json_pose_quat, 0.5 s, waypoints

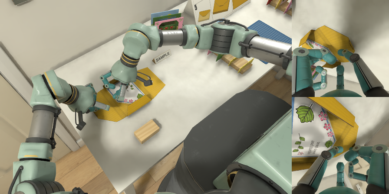R 528 131 842, -1 49 -87, -1 87 49, 10, tips 0 0 147, 17 9 108, -17 10 108. L 531 200 832, 0 -45 -89, -1 89 -45, 10, tips 0 0 147, 17 -9 108, -17 -10 108. Base. Camera 116 297 1496, 43 -32 -84, -61 -79 -1
{"right": {"position": [0.528, 0.131, 0.842], "rotation": [0.002, 0.006, -0.968, -0.251], "gripper": 0.010, "thumb": [0.000, 0.000, 0.147], "index": [0.017, 0.009, 0.108], "middle": [-0.017, 0.010, 0.108]}, "left": {"position": [0.531, 0.200, 0.832], "rotation": [0.000, -0.005, 0.973, -0.231], "gripper": 0.010, "thumb": [0.000, 0.000, 0.147], "index": [0.017, -0.009, 0.108], "middle": [-0.017, -0.010, 0.108]}, "base": [0.000, 0.000, 0.000]}

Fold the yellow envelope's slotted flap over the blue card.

{"right": {"position": [0.530, -0.002, 0.834], "rotation": [0.002, 0.005, -0.972, -0.234], "middle": [-0.017, 0.010, 0.109]}, "left": {"position": [0.533, 0.128, 0.810], "rotation": [-0.001, -0.003, 0.971, -0.241], "middle": [-0.016, -0.009, 0.109]}}
